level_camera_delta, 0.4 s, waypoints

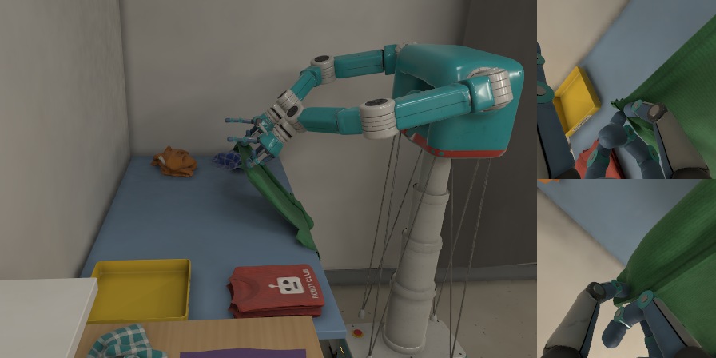R -68 530 1605, -72 69 -8, 11 0 -99, 3, tips 0 -4 120, -17 0 79, 0 12 124, -98 0 106. L -42 532 1400, -71 70 -8, -11 1 99, 2, tips 0 6 121, 99 0 106, 0 -9 124, 17 0 79. Base. Camera 786, 2 38 92, 100 -4 0

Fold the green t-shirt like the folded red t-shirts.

R498501500500500500497t500504498i500500501m500489494r500500500 L498501499500500500498t500495497i499500500m500506496r500500501 B570500500
